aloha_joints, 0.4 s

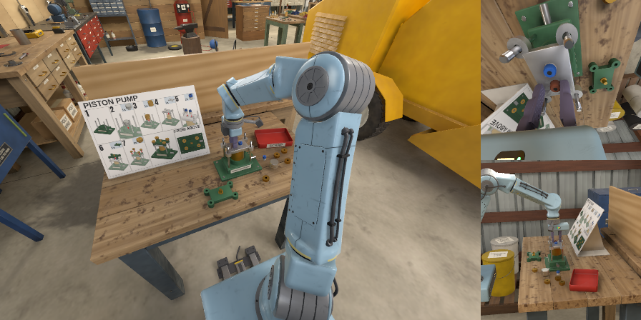R joints 36 26 44 101 -41 73 -96, 534 -35 133, 0 0 -100, -100 0 0, 26. Torso joints 381. Base. Camera 16 153 573, 67 -28 -69, -38 -92 0
[0.634, 0.447, 0.769, 1.754, -0.707, 1.273, -1.671, 0.36, 0.381, 0.000, 0.000, 0.000]

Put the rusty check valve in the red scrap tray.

[0.634, 0.448, 0.769, 1.756, -0.707, 1.269, -1.670, 0.11, 0.381, 0.000, 0.000, 0.000]
